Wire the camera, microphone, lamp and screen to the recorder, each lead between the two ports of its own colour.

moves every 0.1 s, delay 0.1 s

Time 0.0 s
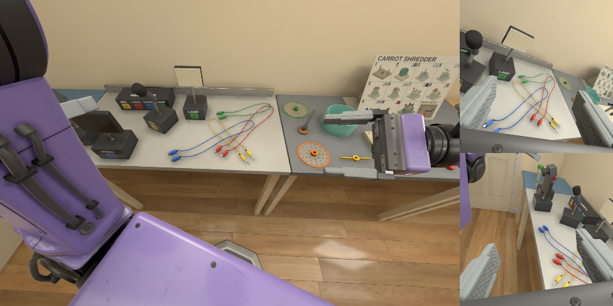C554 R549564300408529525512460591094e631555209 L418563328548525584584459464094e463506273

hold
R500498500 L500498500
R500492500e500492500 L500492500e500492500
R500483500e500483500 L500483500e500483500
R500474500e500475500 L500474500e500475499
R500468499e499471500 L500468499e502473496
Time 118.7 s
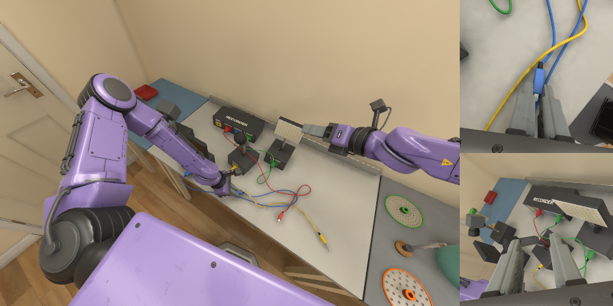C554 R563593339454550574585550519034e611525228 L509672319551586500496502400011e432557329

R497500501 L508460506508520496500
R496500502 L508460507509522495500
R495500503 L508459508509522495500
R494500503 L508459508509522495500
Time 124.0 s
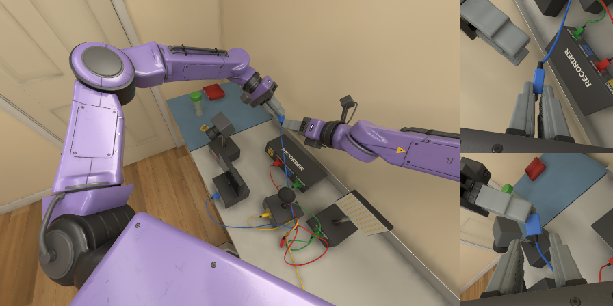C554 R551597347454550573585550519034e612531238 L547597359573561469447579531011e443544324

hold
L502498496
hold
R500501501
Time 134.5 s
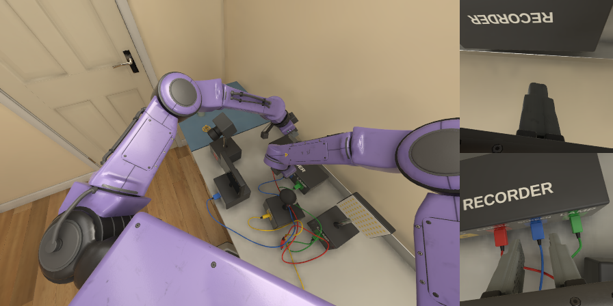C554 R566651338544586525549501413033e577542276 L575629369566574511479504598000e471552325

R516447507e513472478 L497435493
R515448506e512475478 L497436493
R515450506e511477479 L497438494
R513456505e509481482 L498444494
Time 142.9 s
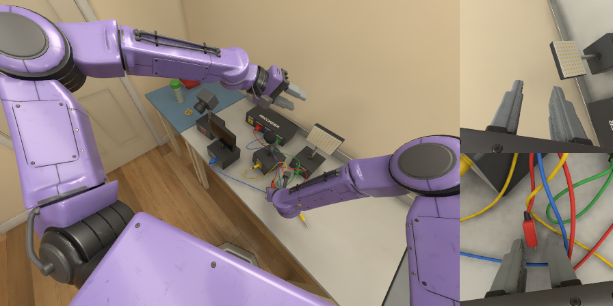C554 R552678324507584553599499489028e582556281 L553577351590544503456588514034e431530314

R500500500499500500490
R500500500500500500490
R500500500500500500483 L501500500
hold
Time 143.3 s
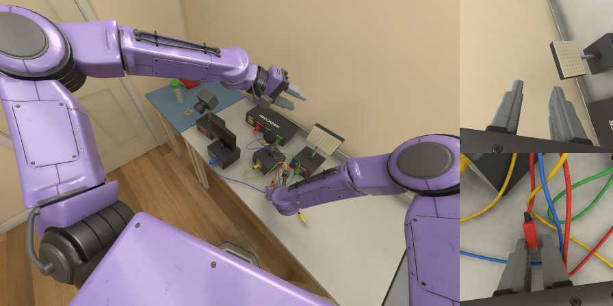C554 R552678324507585552599499489018e582556281 L554577351590544503456588514034e431530314

hold
hold
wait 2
R500489500500498500500 L501501500
R500478500500496499500 L501502501501501501500
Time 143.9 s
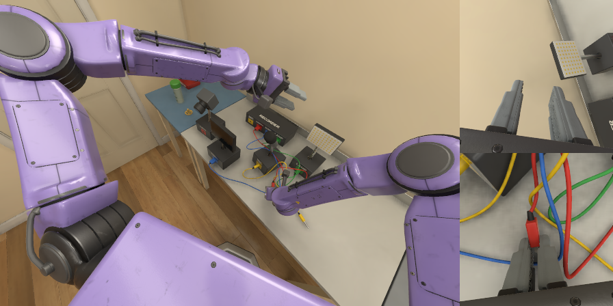C554 R552678324507585552599499489011e582556281 L554577351590544503456588514034e431530314

R502469502500490497500e497467489 L502504501502502501500
R503467504499484494500e493464487 L503505501503502501500
R505467507499479492500e493463485 L503506501503502500500
R505467508499478492500e493466484 L503506502503502500500
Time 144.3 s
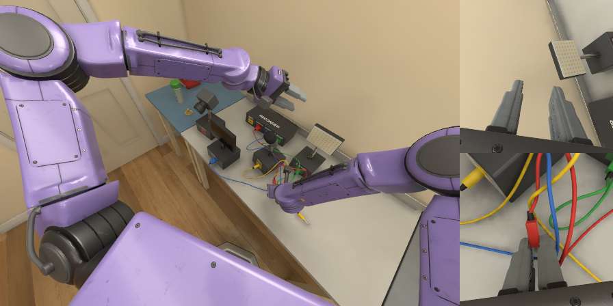C554 R553669325504585553600495501011e581544277 L554578351589545503455588517034e432531315

R506468508500478492500e494467483 L504506503502503501500
R506468508500478493500e493469482 L504507503502503501500
R506468508501478492500e494471481 L505508503503503501500
R505467508501478493500 L504508503504503501500
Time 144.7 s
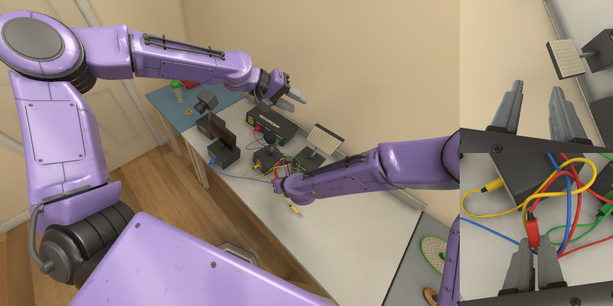C554 R555658328498585553595486527011e579534271 L556580352589546501455587521034e434533317

R505467508501478492500 L504508503504503501500
R506467508501478492500 L504508503504503501500
R506467508502478492500 L505508503503503500500
R506467508502478493500 L505509503503504500500
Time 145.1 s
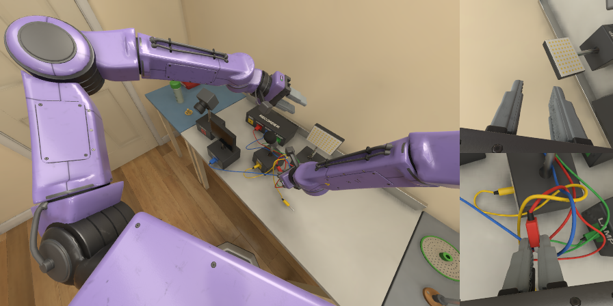C554 R556648330493585553585478548011e578527265 L557583353588547500455585526034e435534318

R506468508503478493500 L505509503503504500500
R507468509503478492500 L505509504504503501500
R507468509504478492500 L505509503504503501500
R507467509504479492500 L505508503504503501500
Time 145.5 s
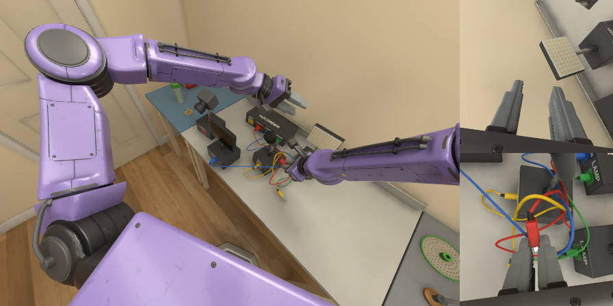C554 R558637333486584552567469567011e579521258 L559586354588547498456584531034e437537320

R507467509504479493500 L505508503503504501500
R507468510504479493500 L505508503503504501500
R508469511504478493500 L505509503503503501500
R508469512505478493500 L505509503504503500500
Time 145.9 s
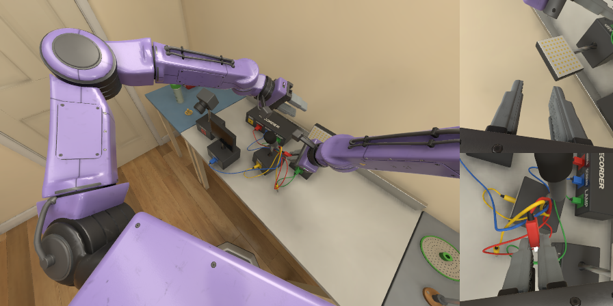C554 R561626336481583552546461580011e582518252 L560589355587548496456582536034e440539322

R510471513506478493500 L505509503504503500500
R512473515506479493500 L505508503504503500500
R515477518506479493500 L506508502503504501500
R517481521506479493500e528515499 L507508502503504501500
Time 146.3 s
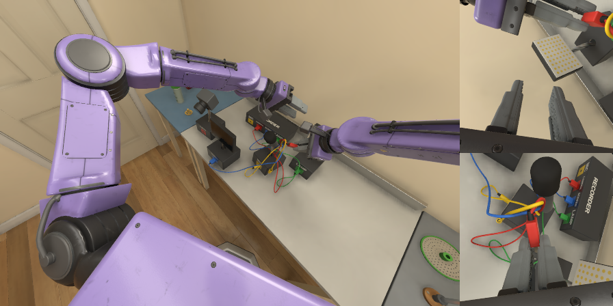C554 R564615341474582551517452586011e590518248 L562592356587549495457580542034e442542324

R518483522507479493500e530518502 L507507501503503501500
R519484523508479493500 L508506500503503500500
R519484522508479493500 L508504499503503500500
R519484522508480493500 L507504498503503500500
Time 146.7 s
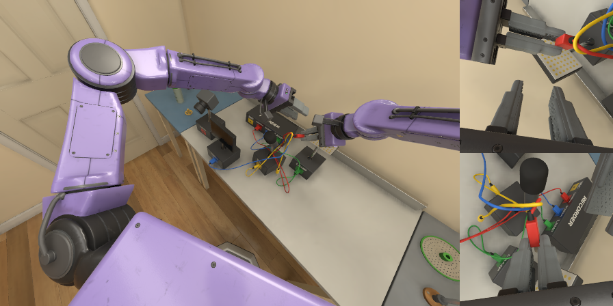C554 R569610348469581550494445584011e598523248 L564594357586550493458578546034e444543325

R519484522508480493500 L507504499
R518484522509480493500 L507504499
R519484522509480493500 L507504499
R518485521509481494500 L506503499
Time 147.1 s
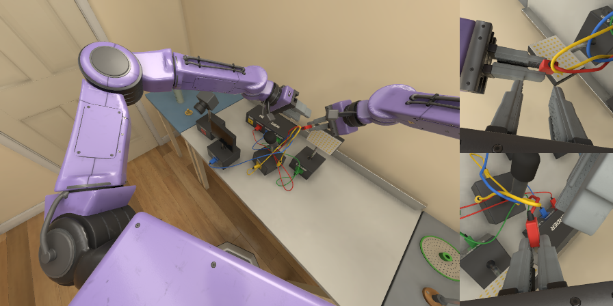C554 R576604355463579550470440574011e605530250 L567596357586550492459577549034e447544326

R513489515506486496500
L501501500
hold
hold
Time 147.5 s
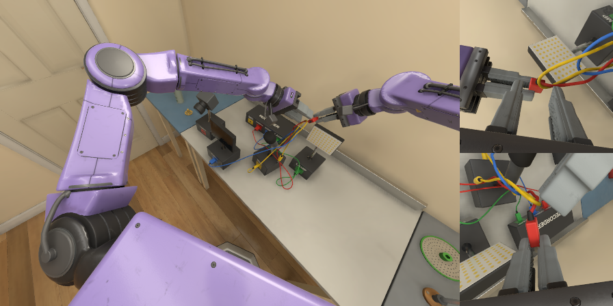C554 R581601361459577549454436562011e608536253 L568597356586550492459577549034e448545326

hold
hold
hold
hold
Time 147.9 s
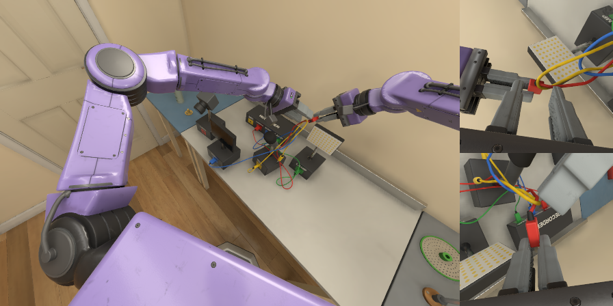C554 R581600361459577549454436562011e608536253 L569597356586550492459577549034e448545326

hold
L499500500
hold
hold
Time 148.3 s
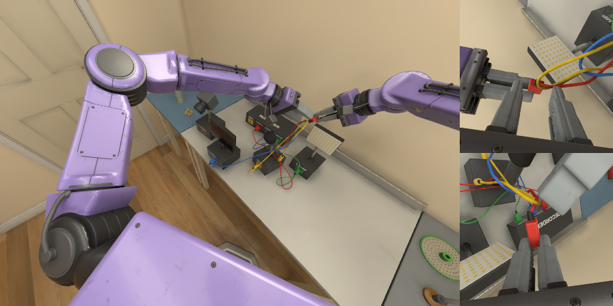C554 R581600361459577549454436562011e608536253 L568597356586550492459577549034e448545326

hold
hold
hold
L493495501502501500500
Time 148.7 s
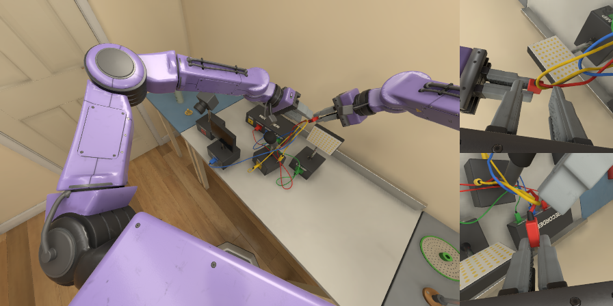C554 R581601361459577549454436562011e608536253 L568597356586550492459577549034e448545326

L486492501505501501500
L483491501511502501500
L485495499516503501483
L490501496519505502500
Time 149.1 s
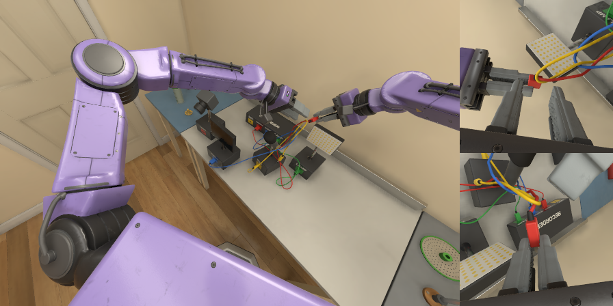C554 R581601361459577549454436562011e608536253 L564595357586551495459573555034e445543325

L494506493520505503500
L497509491520505503500
L498511490520505503500
L497511490520505504500
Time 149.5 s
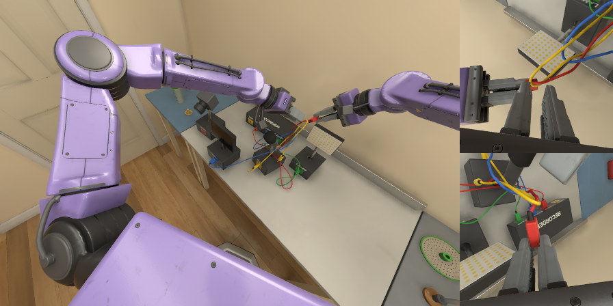C554 R581601361459577549454436562011e608536253 L562597355584554502461557573017e443539323

L497511490520506504500
L498511491520506504500
L500512492520506505500
L504512495518505505500
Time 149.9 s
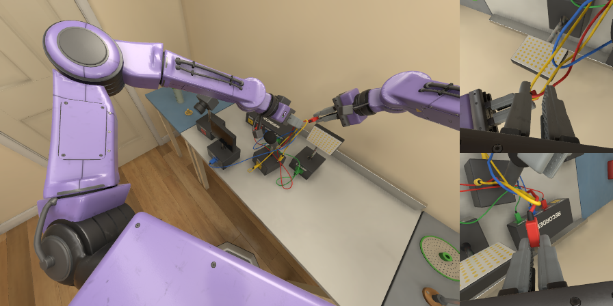C554 R581600361459577549454436562011e608536253 L561601351582557511465533588017e444535320

L509511499515504504500
L514512502510503503500
L516512503
L515512503
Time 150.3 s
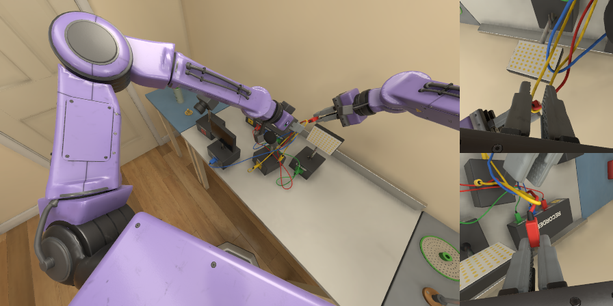C554 R581600361459577549454436562011e608536253 L565605351580558516468519593017e451533319

L513509503
hold
L504502500
hold
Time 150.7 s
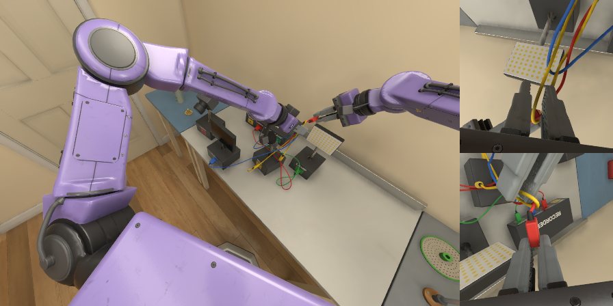C554 R581601361459577549454436562011e608536253 L568608352580558516468519593017e455535320

L500500499500499500483
L500500500
hold
hold
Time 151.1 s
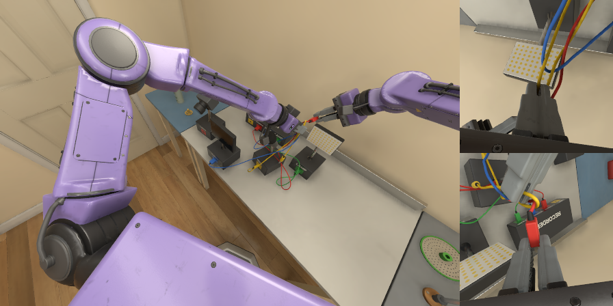C554 R581600361459577549454436562011e608536253 L569608352580558516467519593003e455535320

hold
hold
hold
hold
